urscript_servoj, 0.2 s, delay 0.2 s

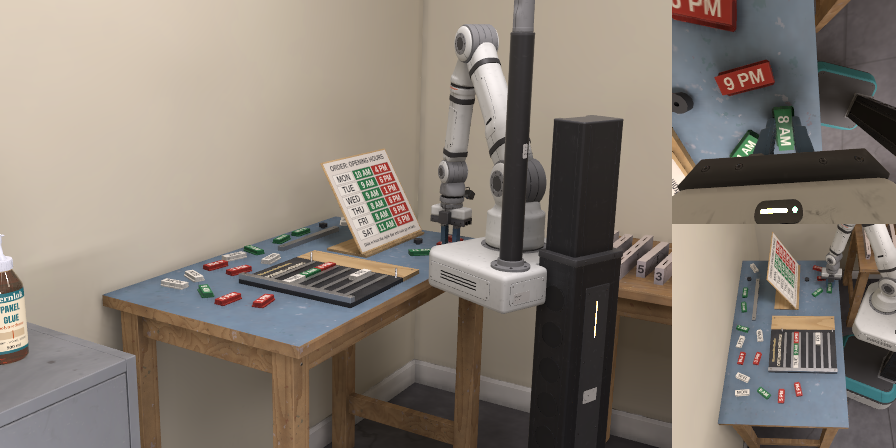R joints 13 30 141 2 10 -122, 384 -72 23, 0 0 -100, -95 -30 0, 23. Torso joints 545. Base. Camera -1411 1519 669, 81 -54 -24, -55 -83 0
servoj([0.2225, 0.5150, 2.4530, 0.0264, 0.1711, -2.1269])
rq_move(202)
set_torso([0.545])
set_base([0.000, 0.000, 0.0000])

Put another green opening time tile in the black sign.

servoj([0.1361, 0.3732, 2.4829, 0.0088, 0.2798, -1.6371])
rq_move(255)
set_base([0.000, 0.000, 0.0005])
